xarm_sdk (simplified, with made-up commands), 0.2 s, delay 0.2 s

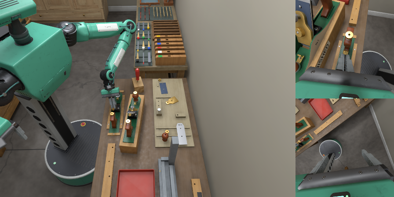R 376 -439 522, 0 0 -100, 0 -100 0, 110. L 390 118 111, 33 -47 -82, -89 -45 -11, 5. Base. Camera 908 -534 1116, -25 60 -76, 93 38 -1
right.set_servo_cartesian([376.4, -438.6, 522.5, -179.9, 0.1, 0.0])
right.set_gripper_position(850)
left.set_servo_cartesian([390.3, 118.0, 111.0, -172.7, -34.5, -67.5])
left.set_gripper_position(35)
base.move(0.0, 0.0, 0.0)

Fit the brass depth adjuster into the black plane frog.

right.set_servo_cartesian([376.0, -438.0, 522.8, -179.9, 0.0, 0.0])
left.set_servo_cartesian([389.3, 122.0, 111.7, -172.8, -40.6, -67.4])
left.set_gripper_position(0)
